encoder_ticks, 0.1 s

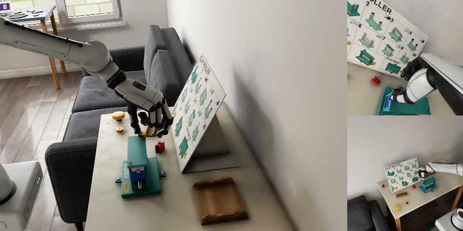R joints -9 -3 119 -39 37 36, 599 53 138, 2 0 -100, 96 -27 2, 58, tips 36 13 179, 34 93 178, 9 93 178, -14 57 94, -30 55 84. Torso joints 394. Base. Camera 595 -1031 730, 6 89 -45, 99 -11 -8
1941,2011,3404,1610,2466,2463,58,36,13,179,34,93,178,9,93,178,-14,57,94,-30,55,84,394,0,0,2048

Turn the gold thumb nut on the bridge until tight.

1944,1968,3459,1583,2441,2490,13,25,60,172,34,93,178,9,93,178,-14,57,93,-30,55,84,394,0,0,2048
